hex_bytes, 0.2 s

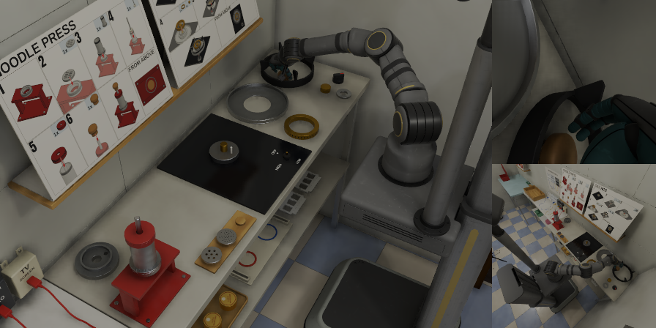R 130 1150 1689, 32 89 31, -69 0 73, 54, tips 12 6 105, 18 73 106, 4 73 105. Base. Camera 1186, 0 69 73, 100 0 0

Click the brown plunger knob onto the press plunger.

80D7FF813800800800534800800800800800800800800800800800800
